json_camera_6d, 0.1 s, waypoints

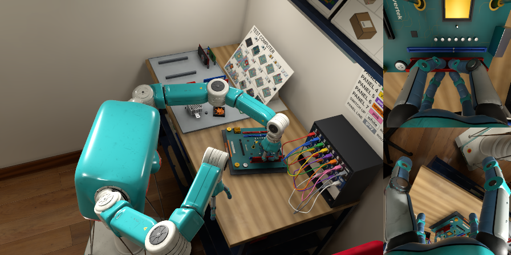R 60 245 1255, -5 68 73, -14 -73 67, 126, tips 0 -73 123, 72 0 123, 0 72 123, -72 0 123. L 335 129 1613, -5 67 74, 64 -55 54, 12, tips 0 12 122, 12 0 123, 0 -14 123, -14 0 123. Base. Camera 1326, 5 -68 -73
{"right": {"position": [0.060, 0.245, 1.255], "rotation": [-0.988, 0.069, -0.138, -0.144, -0.730, 0.668], "gripper": 0.126, "thumb": [0.000, -0.073, 0.123], "index": [0.072, 0.000, 0.123], "middle": [0.000, 0.072, 0.123], "ring": [-0.072, 0.000, 0.123]}, "left": {"position": [0.335, 0.129, 1.613], "rotation": [-0.771, -0.499, 0.396, 0.635, -0.553, 0.539], "gripper": 0.012, "thumb": [0.000, 0.012, 0.122], "index": [0.012, 0.000, 0.123], "middle": [0.000, -0.014, 0.123], "ring": [-0.014, 0.000, 0.123]}, "base": [0.000, 0.000, 0.000]}

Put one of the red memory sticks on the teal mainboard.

{"right": {"position": [0.060, 0.245, 1.255], "rotation": [-0.990, 0.058, -0.130, -0.131, -0.730, 0.670], "gripper": 0.126, "thumb": [0.000, -0.073, 0.123], "index": [0.072, 0.000, 0.123], "middle": [0.000, 0.072, 0.123], "ring": [-0.072, 0.000, 0.123]}, "left": {"position": [0.335, 0.121, 1.605], "rotation": [-0.776, -0.493, 0.392, 0.628, -0.555, 0.546], "gripper": 0.018, "thumb": [0.000, 0.017, 0.122], "index": [0.019, 0.000, 0.123], "middle": [0.000, -0.018, 0.123], "ring": [-0.018, 0.000, 0.123]}, "base": [0.000, 0.000, 0.000]}
